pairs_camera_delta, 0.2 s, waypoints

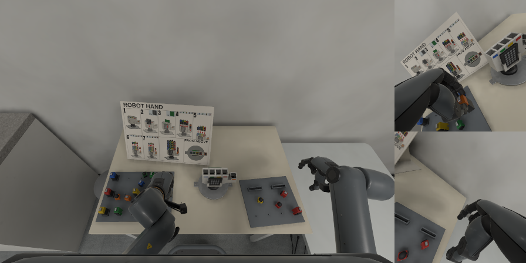R 420 170 660, -1 62 79, 1 -79 62, 46, tips 17 4 124, 27 89 125, 6 44 74, -13 40 66. L -107 220 652, 0 60 80, 0 80 -60, 18, tips 17 -31 123, 25 -65 125, 6 -65 124, -13 -40 58. Base. Head 0 53. Camera 800, 0 -61 -79

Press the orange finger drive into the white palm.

R: position x=+0 y=+0 z=+0 grip=+1 thumb thumb_x=+0 thumb_y=-1 thumb_z=+0 index index_x=+0 index_y=+0 index_z=+0 middle middle_x=+0 middle_y=+0 middle_z=+0 ring ring_x=+0 ring_y=+0 ring_z=+0 | L: position x=+60 y=-28 z=-7 rotation rx=+0.0 ry=+0.6 rz=+0.8 grip=-15 thumb thumb_x=+1 thumb_y=-10 thumb_z=-3 index index_x=-1 index_y=+5 index_z=-1 middle middle_x=+0 middle_y=+5 middle_z=-2 ring ring_x=+0 ring_y=-1 ring_z=-1 | base forward=+0 left=+0 turn_left=+0.0
